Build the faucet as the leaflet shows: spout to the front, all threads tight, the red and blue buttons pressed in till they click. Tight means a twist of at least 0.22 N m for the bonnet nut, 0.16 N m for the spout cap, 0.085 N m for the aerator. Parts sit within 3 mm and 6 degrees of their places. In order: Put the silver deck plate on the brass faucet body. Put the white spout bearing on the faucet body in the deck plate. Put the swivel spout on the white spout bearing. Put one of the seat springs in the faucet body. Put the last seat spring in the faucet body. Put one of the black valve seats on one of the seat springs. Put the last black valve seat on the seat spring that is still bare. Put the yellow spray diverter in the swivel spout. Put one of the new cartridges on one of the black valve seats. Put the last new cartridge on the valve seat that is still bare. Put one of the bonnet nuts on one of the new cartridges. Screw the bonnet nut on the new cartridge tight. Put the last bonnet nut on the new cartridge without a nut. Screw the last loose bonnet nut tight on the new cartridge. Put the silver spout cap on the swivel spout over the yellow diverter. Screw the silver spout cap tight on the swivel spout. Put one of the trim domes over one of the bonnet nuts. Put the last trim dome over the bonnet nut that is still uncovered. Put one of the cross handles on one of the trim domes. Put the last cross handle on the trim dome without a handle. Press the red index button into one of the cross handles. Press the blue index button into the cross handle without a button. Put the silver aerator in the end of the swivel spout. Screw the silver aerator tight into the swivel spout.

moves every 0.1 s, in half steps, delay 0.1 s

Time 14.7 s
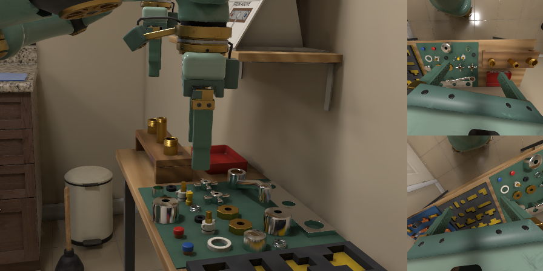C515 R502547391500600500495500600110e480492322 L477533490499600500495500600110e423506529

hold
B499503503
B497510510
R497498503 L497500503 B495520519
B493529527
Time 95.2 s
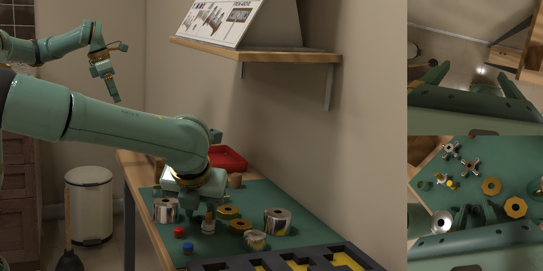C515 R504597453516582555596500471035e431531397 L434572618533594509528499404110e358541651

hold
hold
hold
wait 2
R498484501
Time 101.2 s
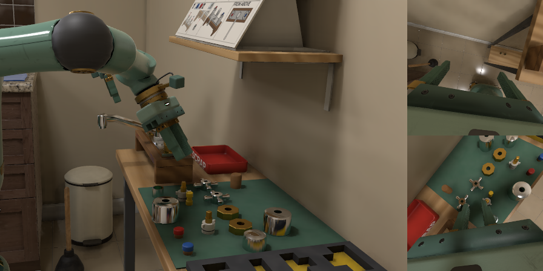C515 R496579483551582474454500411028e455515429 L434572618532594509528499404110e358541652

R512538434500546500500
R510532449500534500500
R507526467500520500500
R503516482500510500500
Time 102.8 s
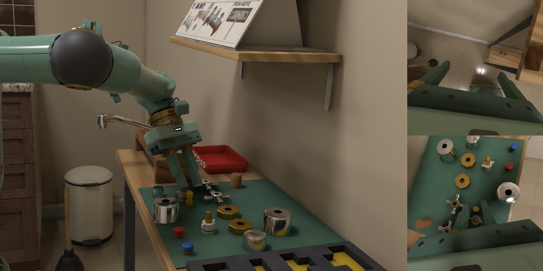C515 R499588469538582458426500432028e455521427 L434572618533594509528499404110e358541652

R500520500e505496509
R500518500e501498504
R498510501
hold
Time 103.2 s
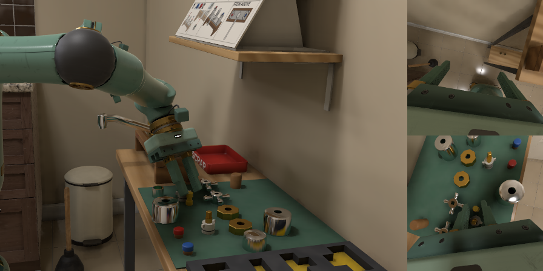C515 R499593469539582458427500432028e456521429 L434572618532594509528499404110e358541652

hold
R500500500500500500472
hold
hold
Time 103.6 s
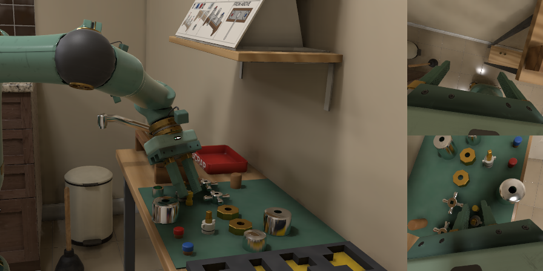C515 R499593469539582458427500432023e456521429 L434572618532594509528499404110e358541652

hold
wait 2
R498484499
R498466501
R497454503500494500500
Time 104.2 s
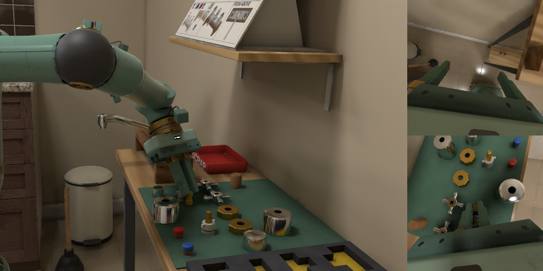C515 R499593469539582458427500432013e455520429 L434572618532594509528499404110e358541652

R496450507500490500500
R492454515500488500500
R487458527500484500500
R480456545500476500500
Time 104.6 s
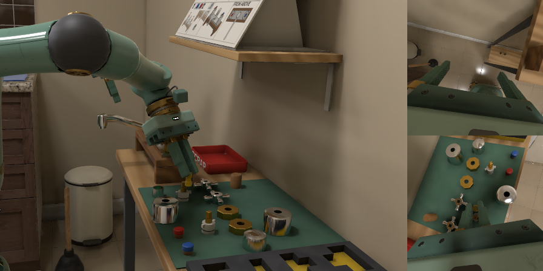C515 R498582471542582461432500427013e454515427 L434572618533594509528499404110e358541652

R473454564500468500500
R467456580500460500500
R466460591500454500500
R465462596500450500500
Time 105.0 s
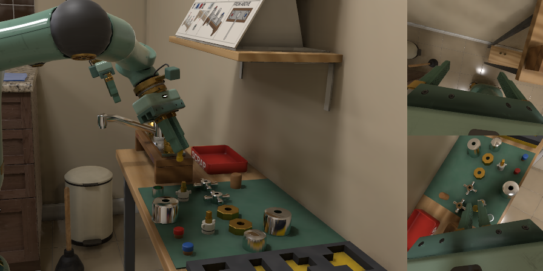C515 R492572484550582472451500413013e454509431 L434572618532594509528499404110e358541652

R464464598500448500500
R462468599501448502500
R462470599502450501500
R463472600502452499500e508486548
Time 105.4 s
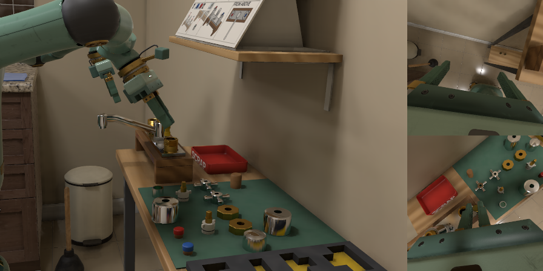C515 R484564506557582492488499401013e456505440 L434572618532594509528499404110e358541652

R462478599502456499500e507486552
R466484589502464501500
R468492576502472501500
R476500555500482500500
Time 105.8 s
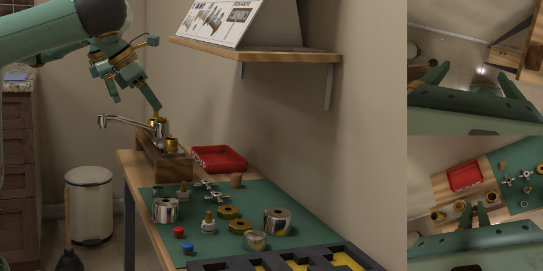C515 R476559527556582511520500402013e457502451 L434572618532594509528499404110e358541652

R485504536500490500500
R492506517
R497502505
hold
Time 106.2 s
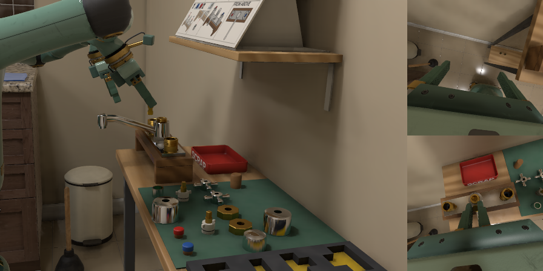C515 R473560536555582516529500404013e458503458 L434572618532594509528499404110e358541652

hold
hold
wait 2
R514502504
R528504509500498500500
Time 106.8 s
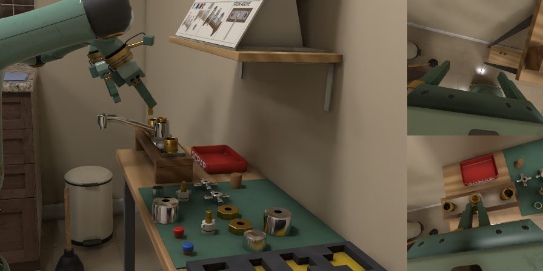C515 R473560536555582517529500404013e458503458 L434572618532594509528499404110e358541652

R532504511
R529504508
R516504506
R504504501
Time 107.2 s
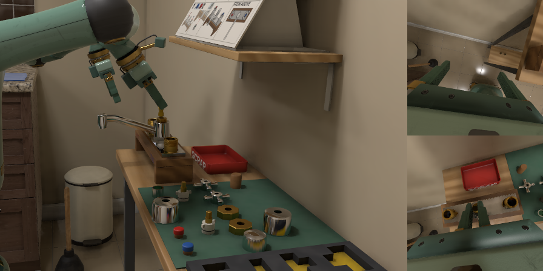C515 R480561538555582517530500404013e459505458 L434572618532594509528499404110e358541652

R500504500
R500504500
R498504501
R498504499
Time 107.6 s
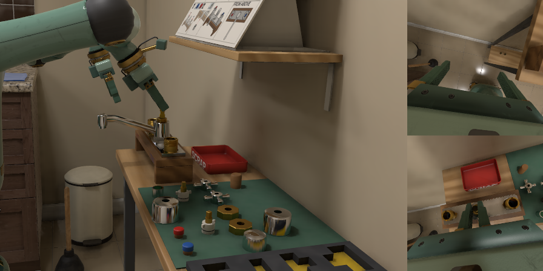C515 R480563539555582517530500404013e459506459 L434572618533594509528499404110e358541652

hold
hold
hold
R500508500
R500516500
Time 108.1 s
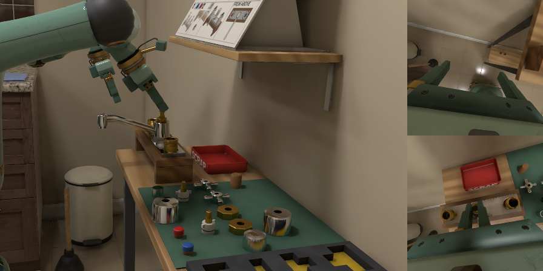C515 R480563538555582517530500404013e459506459 L434572618532594509528499404110e358541652

R500516500
R500510500500500500514
R500502500500500500510
R498500501
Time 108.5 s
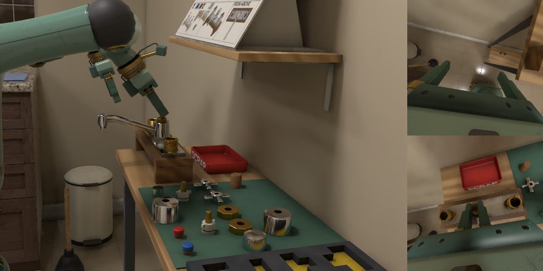C515 R480566538555582517530500404026e460508459 L434572618533594509528499404110e358541652

hold
R498496499
R499486498
R501476496
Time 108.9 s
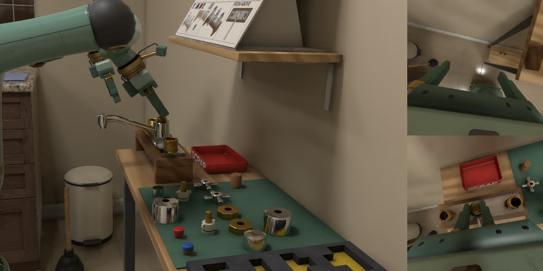C515 R480566539555582517530500404023e460508459 L434572618533594509528499404110e358541652

R504474484
R506480469
R511494451
R517508437
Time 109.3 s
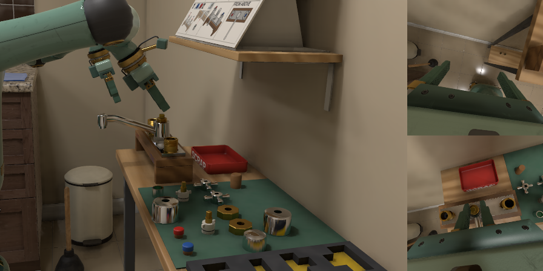C515 R481562535555582517530500404023e459506455 L434572618533594509528499404110e358541652

R521518421
R522526410
R523532408
R523534408500500500503
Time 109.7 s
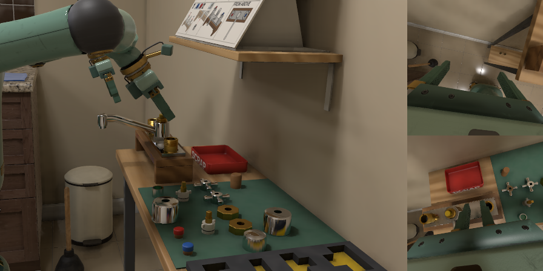C515 R485564521555582517530500405023e457509438 L434572618533594509528499404110e358541652

R523536408e465524416
R524538410
R522538412
R520542413
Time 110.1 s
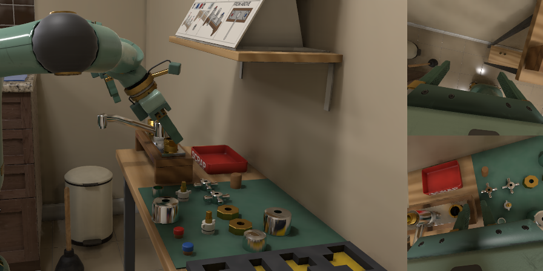C515 R491574498554582518530500405026e450516418 L434572618533594509528499404110e358541652

R519540422
R516536435
R512526455499500498500
R506518471
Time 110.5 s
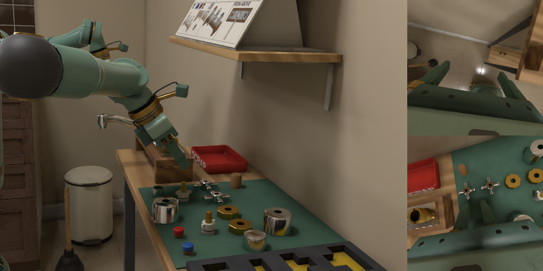C515 R495583481554582517530500405026e440523405 L434572617533594509528499404110e358541652

R504508484
R502504493
hold
hold
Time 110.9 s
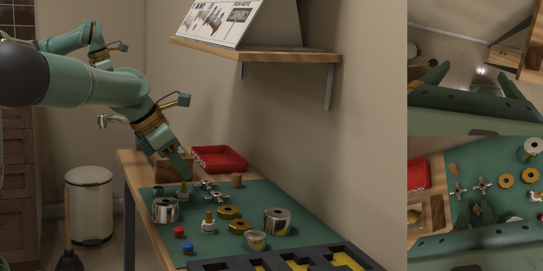C515 R496585477555582517530500405026e438525403 L434572618533594509528499404110e358541652

R498498501
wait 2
R498508501
R498516501500502500500
R500520500
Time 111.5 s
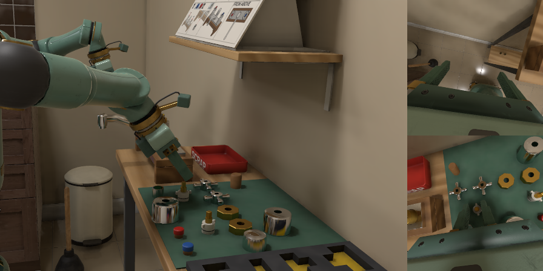C515 R496586477555582517530500405026e438525403 L434572618533594509528499404110e358541652

R500520500
hold
R499502498
hold
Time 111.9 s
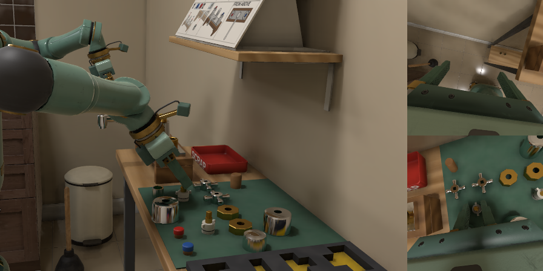C515 R496590477555582517529500404026e439526404 L434572618532594509528499404110e358541652

R498500501500500500474
hold
hold
hold
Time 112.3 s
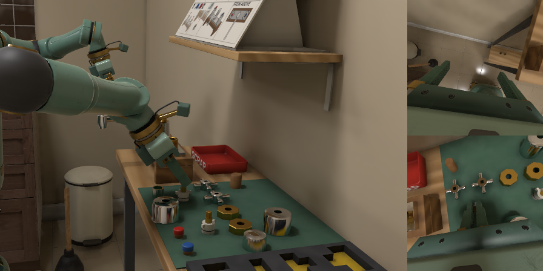C515 R496590477555582517529500404007e439526404 L434572618533594509528499404110e358541652

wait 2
R499484498e497486497
R498468501
R488456516
R478450531
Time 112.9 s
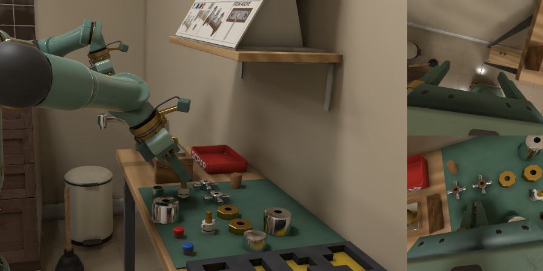C515 R496587477555582517529500404007e438524403 L434572618533594509528499404110e358541652

R468444549
R457444567
R453448576
R454452578e541458563
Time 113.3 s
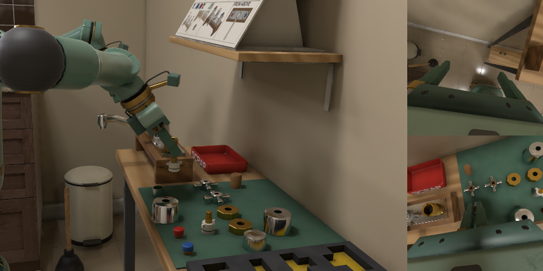C515 R489575487555582517529500404007e443519409 L434572617532594509528499404110e358541652

R455454580e540454572
R457454581e536454579
R458458583
R458462585
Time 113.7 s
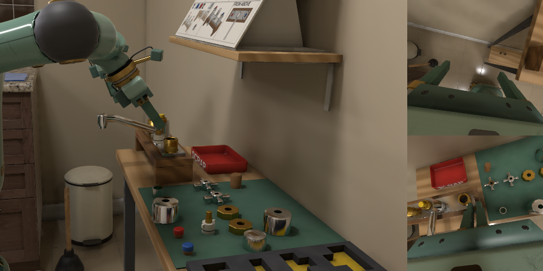C515 R480565505555582517529500404007e452509425 L434572618532594509528499404110e358541652

R464468590
R467474593
R467482595
R472492596
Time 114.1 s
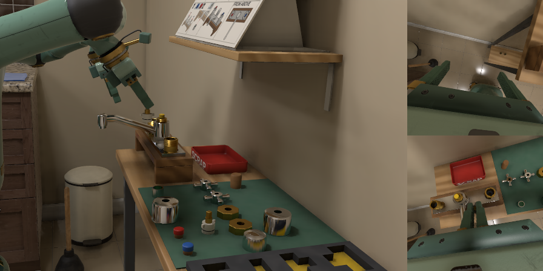C515 R471558525555582516529500404007e457502447 L434572618532594509528499404110e358541652

R479506598
R482518597
R485526586
R487528570502498501500
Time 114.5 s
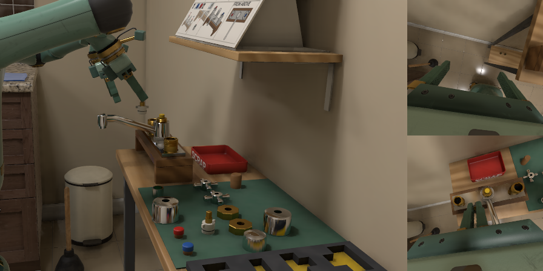C515 R466559547555582516529499404007e457502470 L434572618532594509528499404110e358541652

R492522550
R497516532
R498508515
R499504504
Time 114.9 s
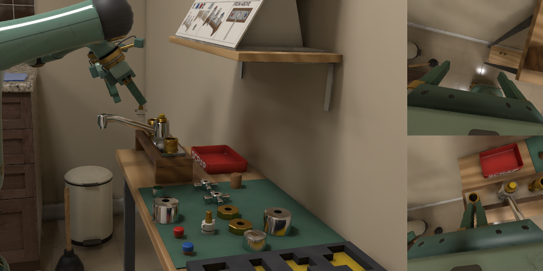C515 R464564559554582517529500404007e455506482 L434572618532594509528499404110e358541652

R500500500
hold
hold
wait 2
R507500502
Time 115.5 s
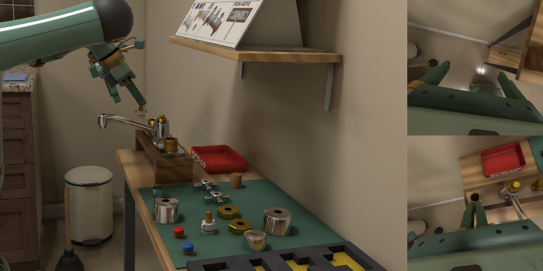C515 R464564560554582517530501405007e455506483 L434572618533594509528499404110e358541652

R516500506
R528502509
R536502510499500498500
R532502509
